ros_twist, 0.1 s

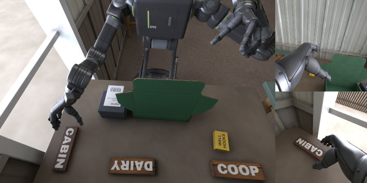R 714 -300 84, 42 16 -89, 34 -94 -1, 84, tips 15 -3 125, 21 97 126, 4 97 125, -12 97 122, -28 96 107. L 441 239 329, 64 -53 -55, -76 -49 -42, 96, tips 15 12 123, 21 -106 124, 4 -106 125, -13 -107 122, -28 -104 102. Base. Camera 874 49 649, -54 -15 -83, -20 98 -5

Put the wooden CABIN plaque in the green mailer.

right_twist: {linear: {x: 0.075, y: -0.035, z: -0.037}, angular: {x: -0.13, y: 0.25, z: -0.50}}
right_gripper: {position: 0.084}
right_thumb: {thumb_x: 0.000, thumb_y: 0.000, thumb_z: 0.000}
right_index: {index_x: 0.000, index_y: 0.000, index_z: 0.000}
right_middle: {middle_x: 0.000, middle_y: 0.000, middle_z: 0.000}
right_ring: {ring_x: 0.000, ring_y: 0.000, ring_z: 0.000}
right_little: {little_x: 0.000, little_y: 0.000, little_z: 0.000}
left_twist: {linear: {x: 0.000, y: 0.000, z: 0.000}, angular: {x: 0.00, y: 0.00, z: 0.00}}
left_gripper: {position: 0.096}
left_thumb: {thumb_x: 0.000, thumb_y: 0.000, thumb_z: 0.000}
left_index: {index_x: 0.000, index_y: 0.000, index_z: 0.000}
left_middle: {middle_x: 0.000, middle_y: 0.000, middle_z: 0.000}
left_ring: {ring_x: 0.000, ring_y: 0.000, ring_z: 0.000}
left_little: {little_x: 0.000, little_y: 0.000, little_z: 0.000}
cmd_vel: {linear: {x: 0.000, y: 0.000}, angular: {z: 0.00}}
